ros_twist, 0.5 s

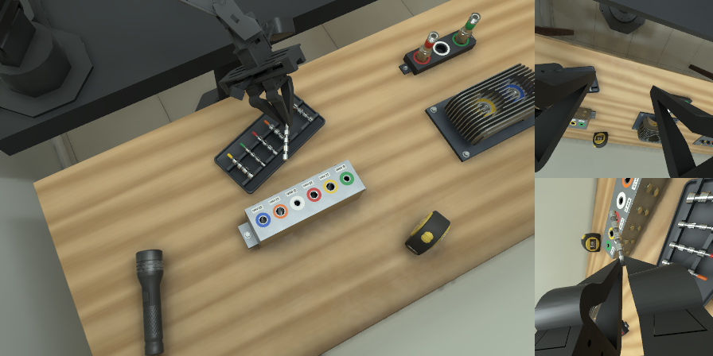R 454 -106 124, 73 19 -65, -46 -58 -68, 3. L 287 43 209, 1 2 -100, 0 100 2, 66. Camera 731 -288 747, -30 16 -94, 46 89 1

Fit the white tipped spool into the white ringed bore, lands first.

right_twist: {linear: {x: 0.109, y: -0.034, z: 0.057}, angular: {x: 1.44, y: 0.21, z: -1.44}}
right_gripper: {position: 0.000}
left_twist: {linear: {x: 0.000, y: 0.000, z: 0.000}, angular: {x: 0.00, y: 0.00, z: 0.00}}
left_gripper: {position: 0.066}
